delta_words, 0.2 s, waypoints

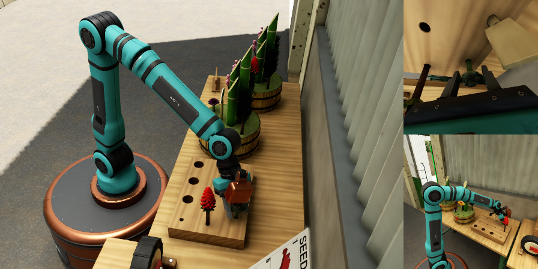R 113 885 734, 19 89 -42, 91 0 41, 49. Camera 971, 0 62 79, 100 0 0

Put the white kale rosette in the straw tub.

R up 25 tipaway 0 close 3
